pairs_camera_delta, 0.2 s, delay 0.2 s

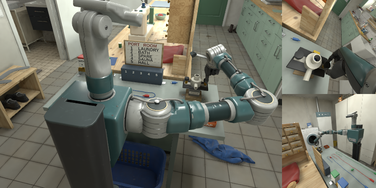R 362 -81 1066, -1 81 58, 39 -53 75, 10, tips 12 29 124, 16 64 125, 6 44 66, -10 41 58, -21 40 53. Base. Camera 1558, 0 -82 -58

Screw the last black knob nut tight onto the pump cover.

position x=-1 y=+0 z=+1 rotation rx=-0.7 ry=+31.9 rz=+22.3 grip=+1 thumb thumb_x=+0 thumb_y=-1 thumb_z=+0 index index_x=+0 index_y=+1 index_z=+0 middle middle_x=+0 middle_y=+0 middle_z=+1 ring ring_x=+0 ring_y=-1 ring_z=+0 little little_x=+0 little_y=+0 little_z=+1 | base forward=+0 left=+0 turn_left=+0.0
